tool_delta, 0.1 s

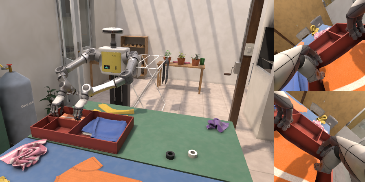R -610 715 1390, -3 100 -9, -29 -9 -95, 32, tips 15 27 134, 25 75 135, 6 75 135, -12 75 131. L -440 715 1337, -3 100 -9, 29 9 95, 31, tips 15 -27 134, 25 -75 136, 6 -74 135, -12 -75 131. Base. Camera 1595, 1 34 94, 100 -2 0

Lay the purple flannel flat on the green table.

R499501476502500500501t500500500i500501500m500501500r500501500 L501500476499500500501t500500500i500499500m500500500r500500500 B500500500
